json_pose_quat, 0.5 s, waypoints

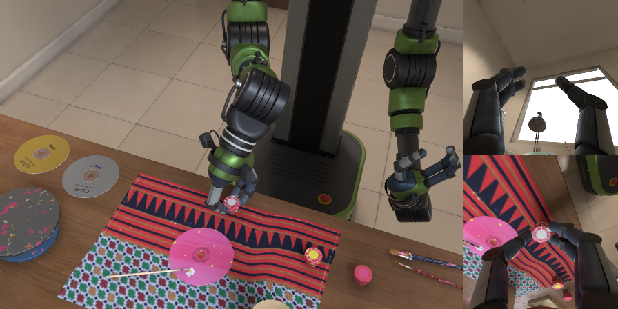R 651 -31 40, -1 1 -100, -91 42 2, 24, tips 0 -21 146, 12 21 146, -12 19 146. L 436 319 93, 9 18 98, 42 -90 12, 47, tips 0 33 146, 12 -31 147, -12 -31 146. Camera 1110 140 702, -64 -24 -73, -36 93 1
{"right": {"position": [0.651, -0.031, 0.040], "rotation": [0.003, 0.539, -0.843, -0.008], "gripper": 0.024, "thumb": [0.000, -0.021, 0.146], "index": [0.012, 0.021, 0.146], "middle": [-0.012, 0.019, 0.146]}, "left": {"position": [0.436, 0.319, 0.093], "rotation": [0.210, -0.065, -0.077, -0.973], "gripper": 0.047, "thumb": [0.000, 0.033, 0.146], "index": [0.012, -0.031, 0.147], "middle": [-0.012, -0.031, 0.146]}}

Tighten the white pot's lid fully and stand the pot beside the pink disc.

{"right": {"position": [0.651, -0.031, 0.030], "gripper": 0.009, "thumb": [0.000, -0.013, 0.143], "index": [0.012, 0.014, 0.144], "middle": [-0.012, 0.013, 0.144]}, "left": {"middle": [-0.012, -0.031, 0.147]}}
